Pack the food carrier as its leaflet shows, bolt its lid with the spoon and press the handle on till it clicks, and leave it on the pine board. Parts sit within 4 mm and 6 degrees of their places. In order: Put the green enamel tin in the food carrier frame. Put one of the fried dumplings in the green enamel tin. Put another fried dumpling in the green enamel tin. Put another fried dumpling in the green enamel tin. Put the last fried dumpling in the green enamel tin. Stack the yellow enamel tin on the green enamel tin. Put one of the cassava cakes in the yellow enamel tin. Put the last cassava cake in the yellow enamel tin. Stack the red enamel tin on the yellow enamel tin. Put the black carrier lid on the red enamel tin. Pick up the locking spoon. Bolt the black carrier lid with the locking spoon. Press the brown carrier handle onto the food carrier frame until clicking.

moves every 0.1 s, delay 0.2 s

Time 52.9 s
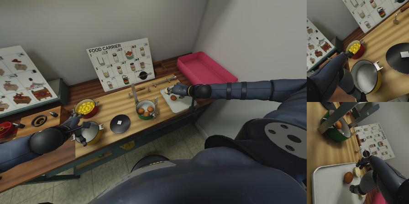C556 R538633353499591541409482537062t515508625i524585626m506585625r490541565l479539559e624555295 L413628292501600499544499410096t515535608i521372609m504371610r488371606l470377586e365553220 E481556

R500518504
R500521505t500504500i500497500m500496500
R500518504t500512500i500489500m500488500
R501512503i500489500m500488500
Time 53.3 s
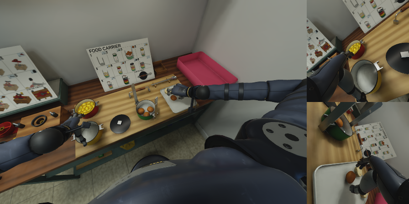C556 R539638354499591541409483537062t515508625i524585626m506585625r490541565l479539559e623557296 L413628292501600499544499410096t515535608i521372609m504371610r488371606l470377586e365553220 E481556

R500505501t500511500i500488500m500488500
Rt501510500i500488500m500489500
Rt502501500i500498500m500501500
Rt502505499i499498499m500501499r500500498l500500498
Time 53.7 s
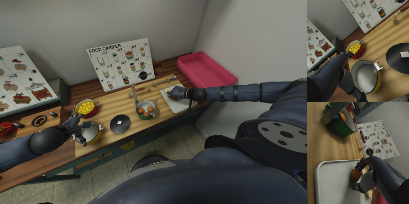C556 R538643356499591541409482537041t514518625i524575626m506573625r490541565l479539559e622560298 L413628292501600499544499410096t515535608i521372609m504371610r488371606l470377586e365553220 E481556

Rm500502499r500500497
Rt502510498i499493498m500495499l501500497
Rt502509499i500492499r500500497
Rr500500497l501501498
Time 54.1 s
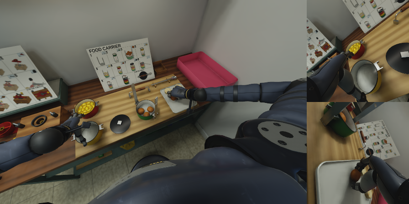C556 R538643356499591541409482537039t514519625i524574626m506572625r490541564l478539558e622560298 L413628292501600499544499410096t515535608i521372609m504371610r488371606l470377586e365553220 E481556

Rl500500498
Rr500501498l500500498
hold
hold
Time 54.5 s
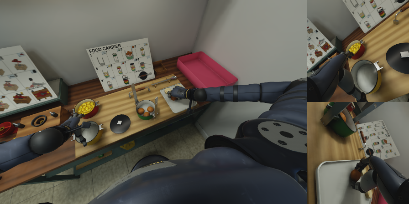C556 R538643356499591541409482537036t514520624i524572626m506570625r490541560l479540555e622560298 L413628292501600499544499410096t515535608i521372609m504371610r488371606l470377586e365553220 E481556

R500499500r500501498l500501499 L500504500
R500496500 L500509500501501501500
R498489500t501507499i499495499m500498500r500501499 L500514500501502501500
R495483498500498500500t501505499i499496499m500499500r500500501 L501518500
R485479494500495500500l501500501 L500519500500501500500
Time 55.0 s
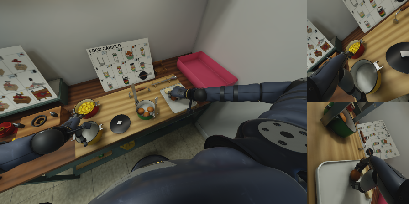C556 R538643356499591541409482537034t515521625i524571626m506569625r490542558l478540553e622560298 L413630292500600500543500410096t515535608i521372609m504371610r488371606l470377586e365553220 E481556

R475478489500492500500 L500518499t500498503i500506504m500505504r500504504l501504505
R466479485500490500500r500500501 L500513498t500490508i500514510m500513509r500512509l502511511
R460482482500488500500e487494519 L501508497t500489509m500513510r500512509l502512511
R458485481500486500500 L501503498t500489507i500512508m500513508r500513509l501512509
